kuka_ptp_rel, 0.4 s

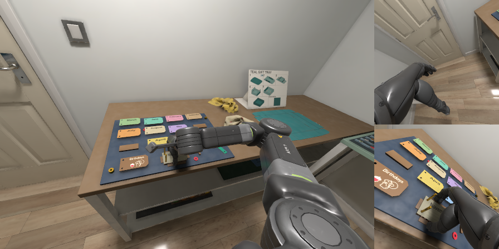R joints 83 64 -77 137 45 -94 90, 434 -250 28, 2 0 -100, 94 -35 2, 63, tips 15 7 124, 24 86 125, 6 86 126, -10 43 56, -22 42 51. L joints 134 85 -79 105 92 -98 20, 404 450 289, 0 0 -100, -100 0 0, 96, tips 15 12 123, 21 -106 124, 4 -106 125, -13 -107 122, -28 -104 102. Torso joints 177. Base. Head -38 30. Camera 151 -54 470, 59 -53 -61, -60 -79 11

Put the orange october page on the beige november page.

R: PTP_REL {A1 0.45, A2 0.03, A3 0.41, A4 0.08, A5 0.70, A6 -0.35, A7 -0.22}
R: GRIP(69.4)
R: SET_ring({ring_x 0.1, ring_y -2.2, ring_z 7.7})
R: SET_little({little_x 0.8, little_y -2.1, little_z 5.0})
